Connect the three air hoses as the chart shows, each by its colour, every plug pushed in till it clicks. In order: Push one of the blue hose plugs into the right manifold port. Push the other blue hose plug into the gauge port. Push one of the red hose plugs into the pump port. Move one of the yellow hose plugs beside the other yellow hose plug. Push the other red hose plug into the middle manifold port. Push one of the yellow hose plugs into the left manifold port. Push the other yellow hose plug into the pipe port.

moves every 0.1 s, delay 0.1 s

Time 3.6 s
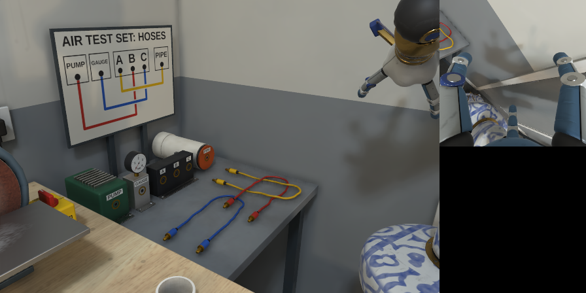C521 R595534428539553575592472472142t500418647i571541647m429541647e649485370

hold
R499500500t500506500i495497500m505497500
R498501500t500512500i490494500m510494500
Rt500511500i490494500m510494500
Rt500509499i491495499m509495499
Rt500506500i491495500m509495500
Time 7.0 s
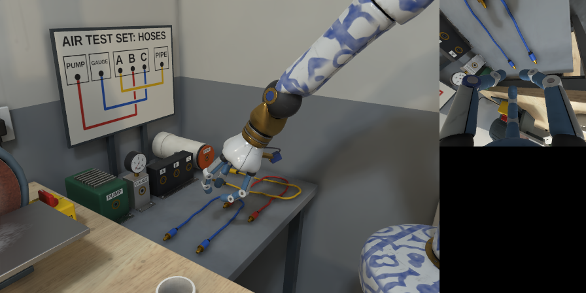C521 R501593425454587519493518402028t500478647i519511647m481511647e581484381

hold
hold
hold
B503501500
B511505500
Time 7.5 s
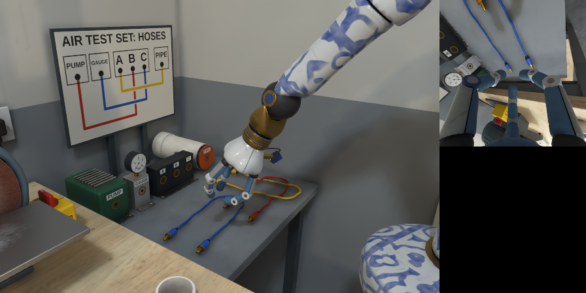C521 R501594425456588518496519402028t500478647i519511647m481511647e581485381

B521509500
B530513500
B535515501
B539517501
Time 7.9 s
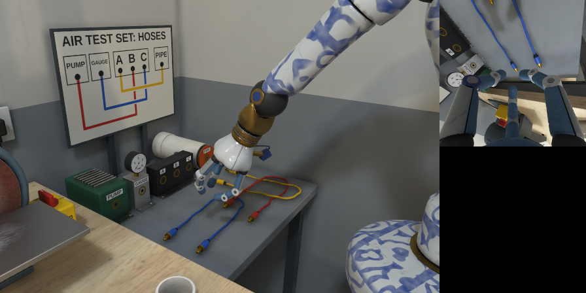C521 R495594430456588518496519402028t500478647i519511647m481511647e574485387

B539517501
B535515500
B529512500
B521509500
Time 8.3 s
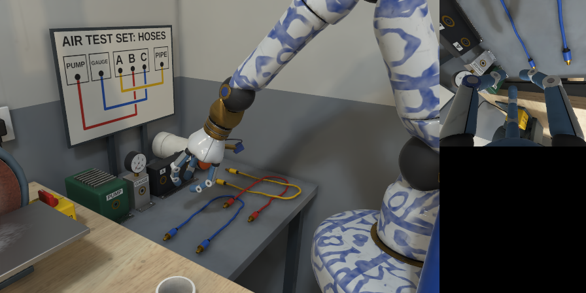C521 R480595441456588518496518402028t500478647i519511647m481511647e559485397

B511505500
hold
hold
hold
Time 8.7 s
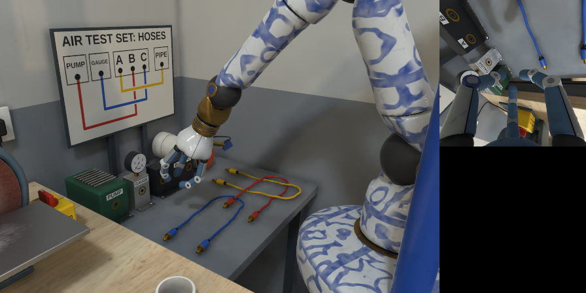C521 R475594444456588518496518402028t500478647i519511647m481511647e554485401

hold
hold
R499502498502494498500
R498505495504487495500
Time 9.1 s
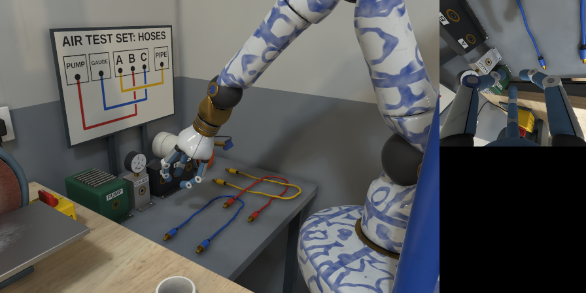C521 R475594444456588518497519402028t500478647i519511647m481511647e554485401

R496508493506480492500
R496510491507475489500
R494512489506469485500
R493513488503466482500e479513512
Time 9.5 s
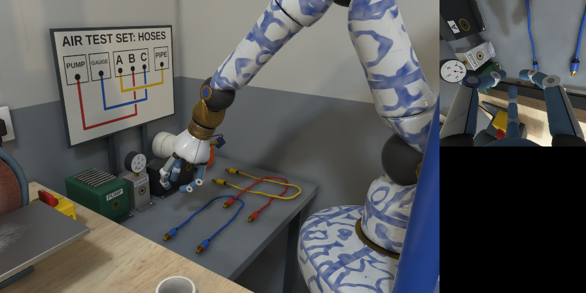C521 R474598440464592513531525408028t500478647i519511647m481511647e549488402

R493513489499466481500e478516523
R495512491496470481500e478518529
R496514493495476484500e479520529
R496516495496483489500e482519526
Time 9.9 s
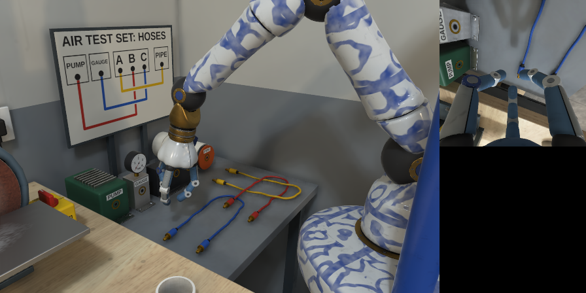C521 R472604436485599501571511430028t500478647i519511647m481511647e541493409

R498515497497491494500e489514518
R499512499e494508510
R500507499
hold
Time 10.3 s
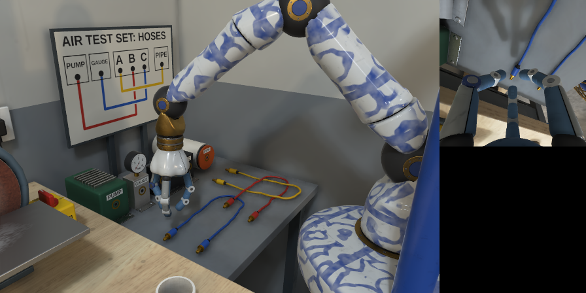C521 R471610435497600495582500443028t500478647i519511647m481511647e536499417

hold
hold
hold
R505506501500498500500e502500506
R510512502500496500500e504501512
